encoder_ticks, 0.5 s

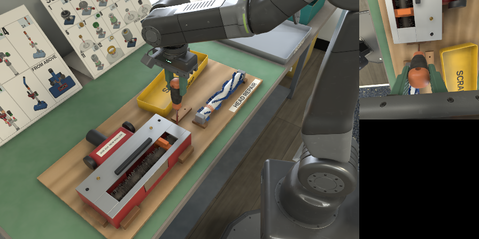R joints 14 19 91 -1 71 103, 447 -165 1058, -1 -2 -100, 90 -44 0, 32. Torso joints 444. Base. Camera 306 434 1600, 15 -66 -74, -98 -19 -3
2202,2261,3080,2035,2852,3220,32,444,0,0,2048

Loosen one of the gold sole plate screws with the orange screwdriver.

2200,2262,3075,2055,2854,3216,30,444,0,0,2048
